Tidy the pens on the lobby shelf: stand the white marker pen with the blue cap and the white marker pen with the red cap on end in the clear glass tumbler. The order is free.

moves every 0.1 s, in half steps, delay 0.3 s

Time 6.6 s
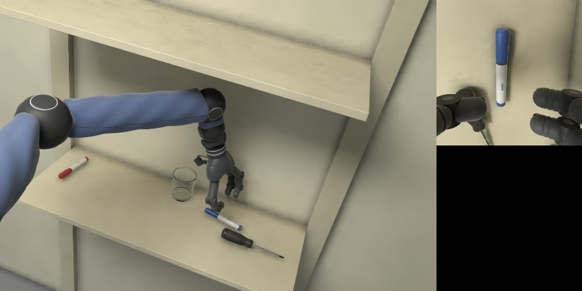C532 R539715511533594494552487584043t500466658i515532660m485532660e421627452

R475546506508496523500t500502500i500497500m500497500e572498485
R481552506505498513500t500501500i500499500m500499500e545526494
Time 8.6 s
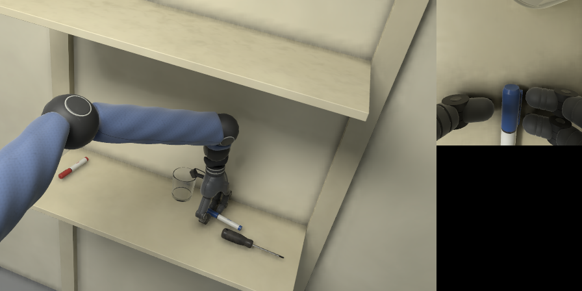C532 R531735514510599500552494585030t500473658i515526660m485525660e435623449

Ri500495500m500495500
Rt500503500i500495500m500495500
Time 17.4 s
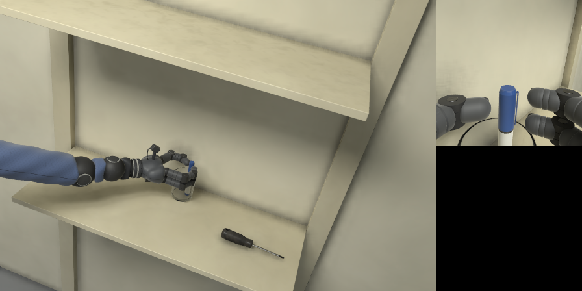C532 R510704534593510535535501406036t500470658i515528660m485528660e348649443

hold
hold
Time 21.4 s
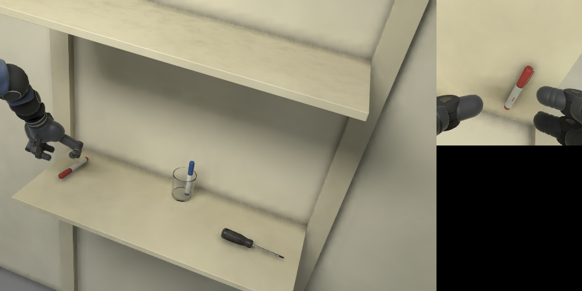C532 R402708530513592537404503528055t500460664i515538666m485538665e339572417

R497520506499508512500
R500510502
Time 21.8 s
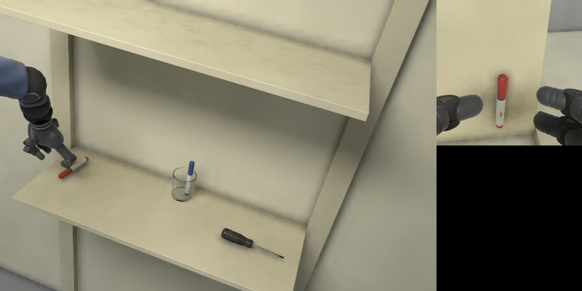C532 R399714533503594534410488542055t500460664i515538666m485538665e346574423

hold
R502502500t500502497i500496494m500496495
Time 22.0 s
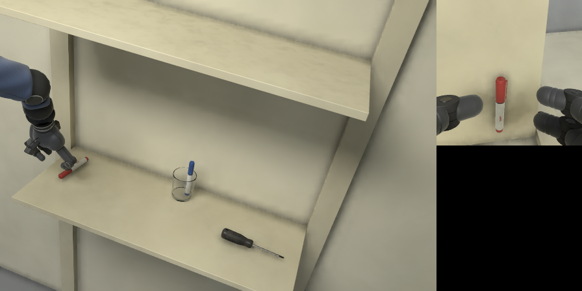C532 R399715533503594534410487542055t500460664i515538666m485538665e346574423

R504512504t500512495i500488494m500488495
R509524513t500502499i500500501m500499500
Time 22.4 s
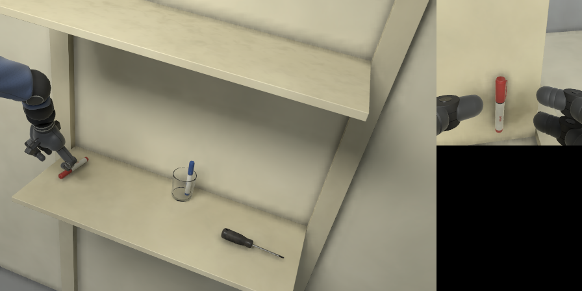C532 R400715534502594534410487542051t500462662i515535662m485535662e347576424

R516542524t500503499i500502500m500503500
R512540517t500499500i500501499m500501499
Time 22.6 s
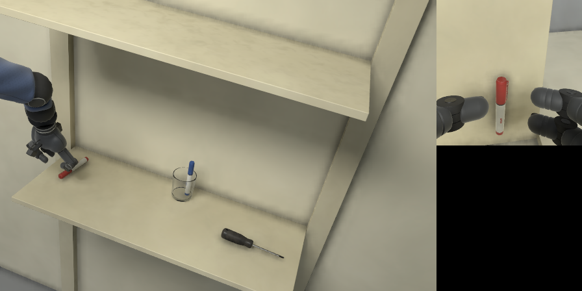C532 R401720536502594534410487542046t500465661i515534664m485533663e349579427

R509534511t500505499i500495498m500496499
R504528504t500505498i500494497m500494498
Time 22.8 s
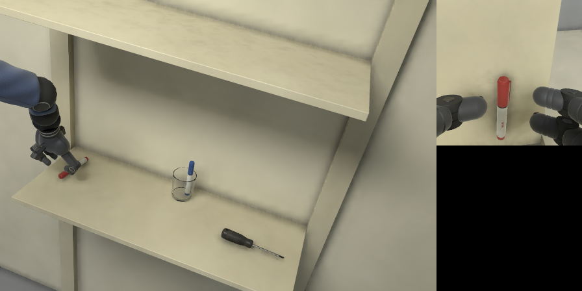C532 R403724538503594534411487543041t500467660i515531662m485530661e351583430

R500522500t500507497i500493497m500494497
R500514498t500506498i500495498m500495498
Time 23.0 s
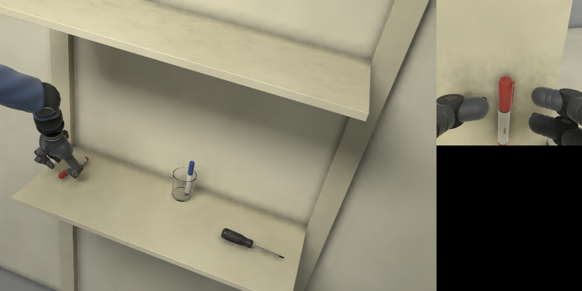C532 R404729540503594534411487543044t500467660i515533662m485533662e352586432

R500508498
Rt500503499i500497499m500497499
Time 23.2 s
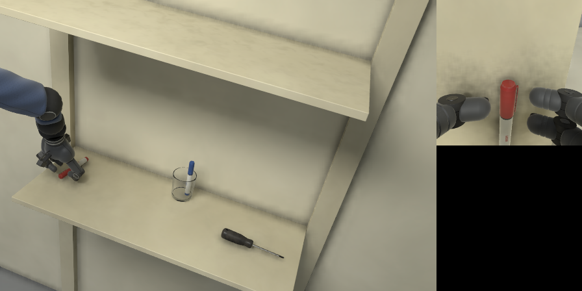C532 R404732541503594535411487543032t500472658i515527660m485527660e352588433

R498498498t500497501i500501501m500501501
Rt500496502i500502502
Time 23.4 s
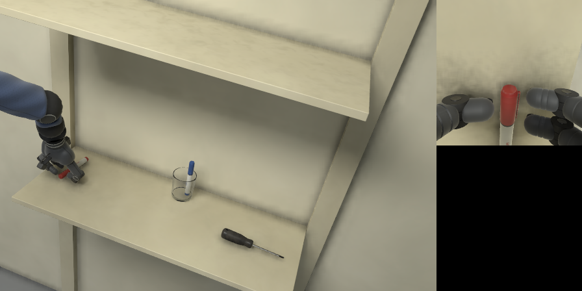C532 R404734541503594535411487543027t500475657i515525659m485525659e352589434

hold
Rm500501501
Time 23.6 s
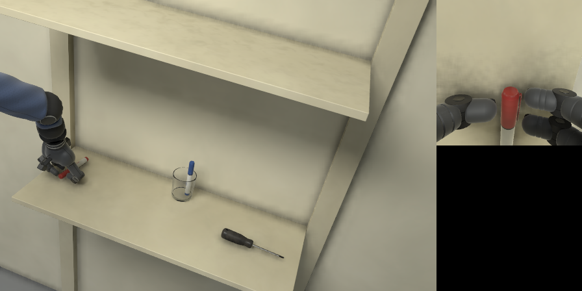C532 R404734541503594535411487543025t500476657i515524658m485524659e352589434

R500494498t500498501i500501500
R500492498t500504501i500496500m500496500
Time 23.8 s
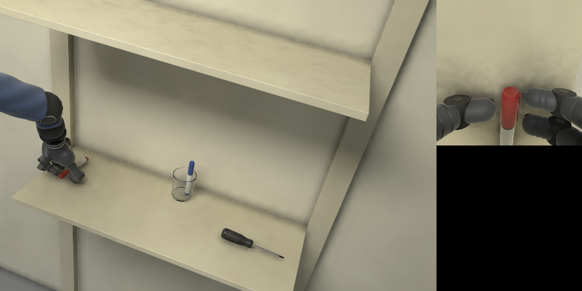C532 R404734541503594535411487543028t500474658i515525660m485525659e352589434

Rt500505500i500495500m500495500
R498494496t500505500i500495500m500495500
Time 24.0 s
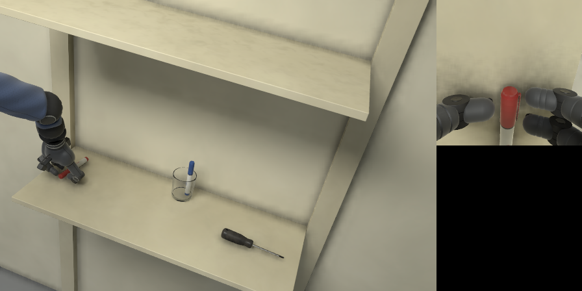C532 R404734541503594535411487543030t500473658i515525660m485526660e352589434

Rt500503500i500495500m500495500
Rt500502500i500495500m500495500
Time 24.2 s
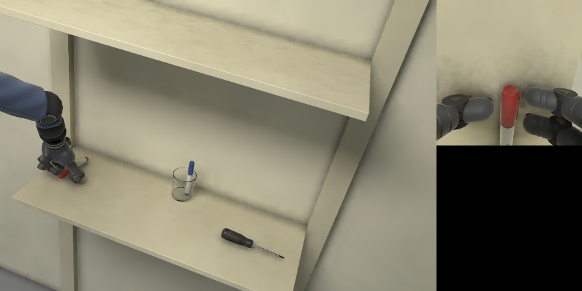C532 R404733541503594535411487543024t500476659i515523660m485523660e353589434

Rt500503500i500495500m500495500
Rt500503500i500495500m500495500
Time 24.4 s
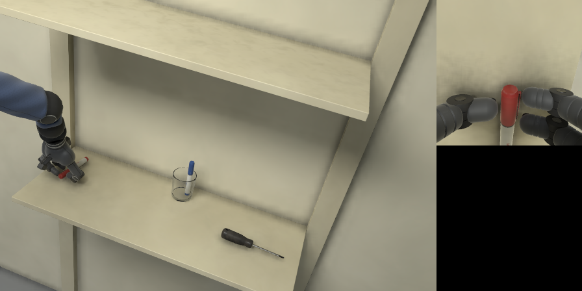C532 R404733541503594535411487543020t500478659i515521660m485521660e352589434

Rt500499500i500501500m500495500
Rt500501499i500499499m500499499
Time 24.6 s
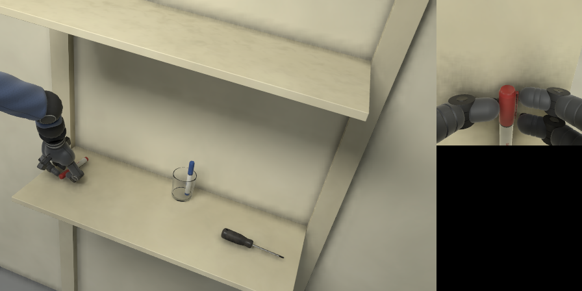C532 R404733541503594535411487543016t500479659i515518660m485518660e352589434

Rt500503497i500497498m500498498
Rt500506497i500495498m500497498
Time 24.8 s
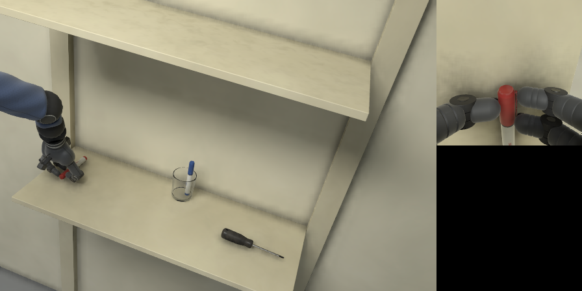C532 R404733541503594535411487543014t500480659i515516661m485516660e352589434

Rt500506497i500495498m500496498
Rt500506498i500494498
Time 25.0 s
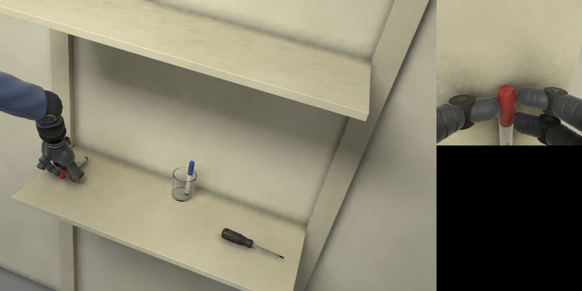C532 R404733541503594535411487543014t500479658i515517660m485516660e352589434

Rm500495498
hold
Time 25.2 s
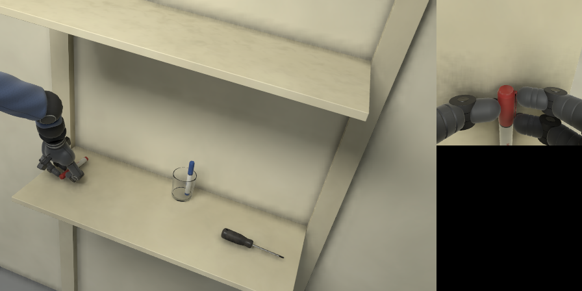C532 R404733541503594535411487543013t500480658i515516660m485516660e352589434

Ri500495498
hold
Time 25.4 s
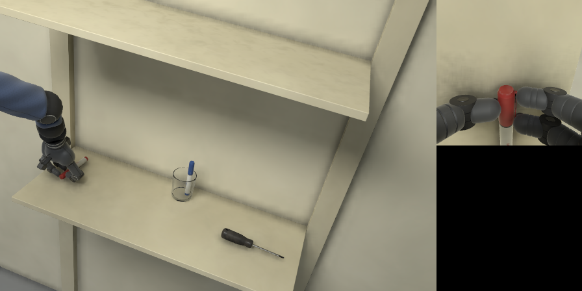C532 R404733541503594535411487543013t500480658i515516660m485516660e352589434

hold
hold
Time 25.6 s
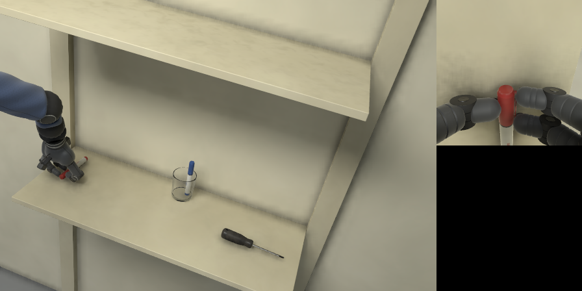C532 R404733541503594535411487543013t500480659i515515660m485515660e352589434

hold
hold
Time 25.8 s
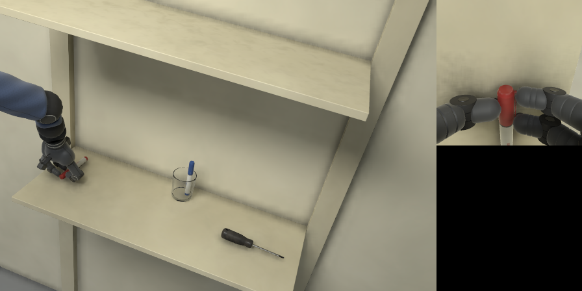C532 R404733541503594535411487543013t500480659i515515660m485515660e352589434

hold
R500494498
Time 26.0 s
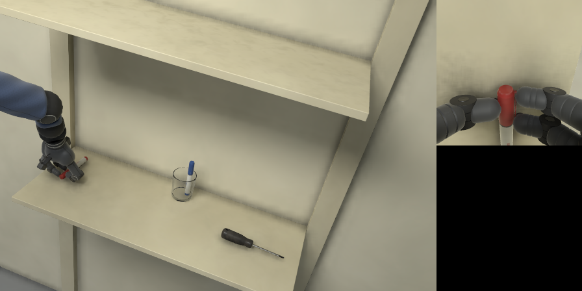C532 R404733541503594535411487543013t500480659i515515660m485515660e352589434

R500492498
R498490498
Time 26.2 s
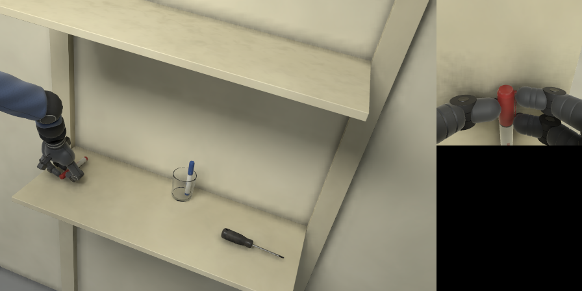C532 R404733541503594535411487543013t500480659i515515660m485515660e352589434

R498484496
R500476496
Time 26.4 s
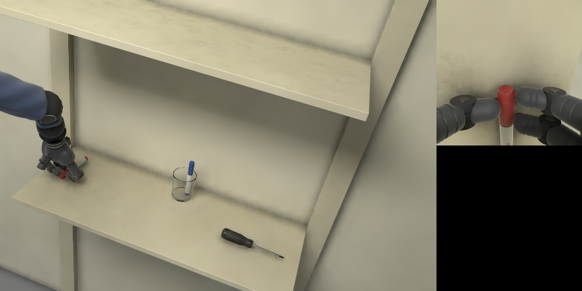C532 R404733541503594535411487543013t500480659i515515660m485515660e352589434

R502462496
R508446497500498498500
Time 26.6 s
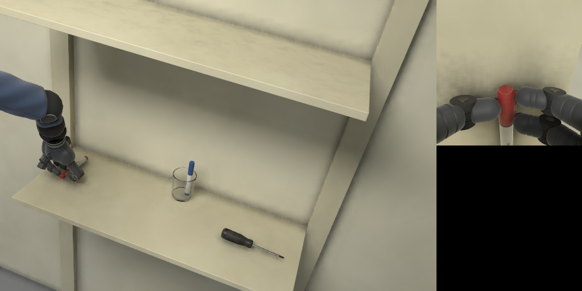C532 R404732541503594535411487543013t500480659i515515660m485515660e352588433

R520426496499488488500
R535416495500474476500
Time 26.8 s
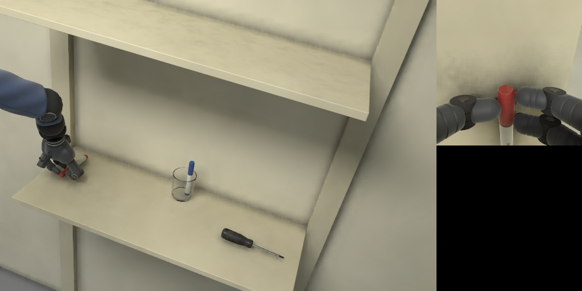C532 R405729541503594535411487543013t500480659i515515660m485515660e352586432

R543420494500462464500
R547430493497454453500
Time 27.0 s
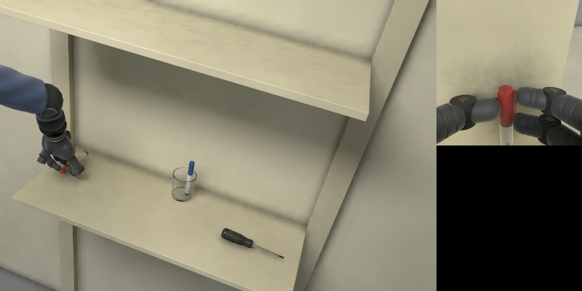C532 R406724541503594535410488541013t500480659i515515660m485515660e351583430

R553440493495450447500
R557446494491448447500
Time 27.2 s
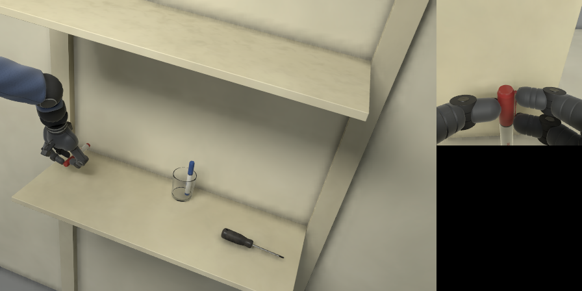C532 R410715541509593536405498531013t500480659i515515660m485515660e346582427

R561448494487450446500
R565450492485454446500
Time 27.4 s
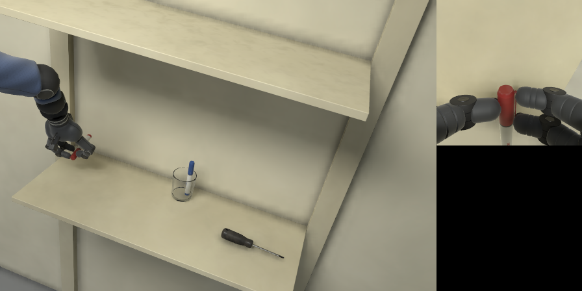C532 R418707540522590537402520508013t500480659i515515660m485515660e338585425

R569454491483456448500
R571456491479456448500
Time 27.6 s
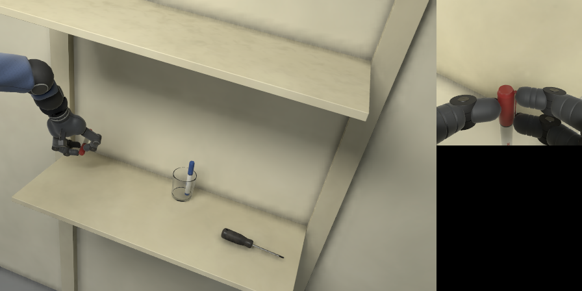C532 R423702540529588538406534493013t500480659i515515660m485515660e332591424

R573458491477458447500e475574510
R575460491475460447500e481578512
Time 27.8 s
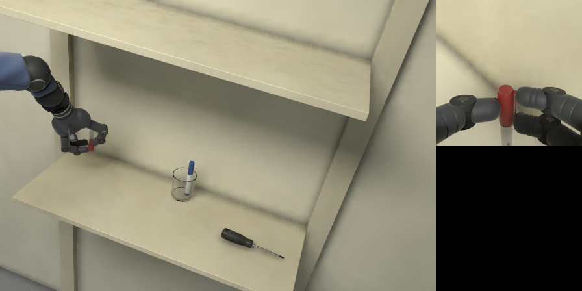C532 R432696539541583539421553471013t500480659i515515660m485515660e327597423

R577462492471462447500e488584517
R579466492469464447500
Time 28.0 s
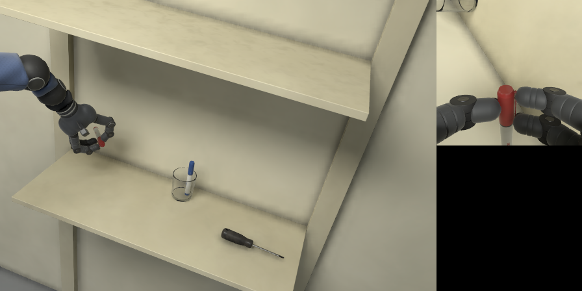C532 R438693539547579539433561458013t500480659i515515660m485515660e324604424

R579470492467466448500
R581472490463468448500
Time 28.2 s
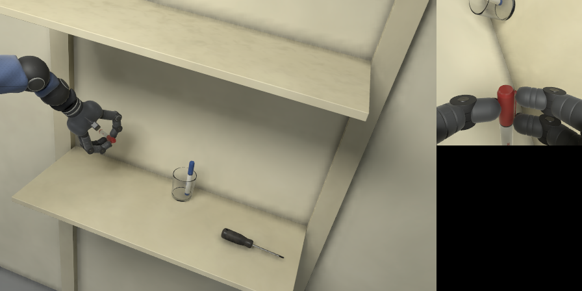C532 R447689538556573539453567443013t500480659i515515660m485515660e322612425

R581474490461470448500
R581476490459474448500
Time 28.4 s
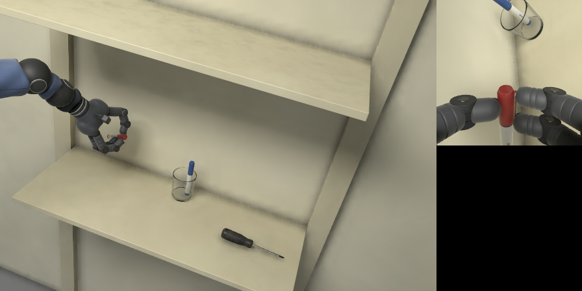C532 R458685537566565538479565426013t500480659i515515660m485515660e321621427

R579480492457476447500
R579484492457478449500e534610523
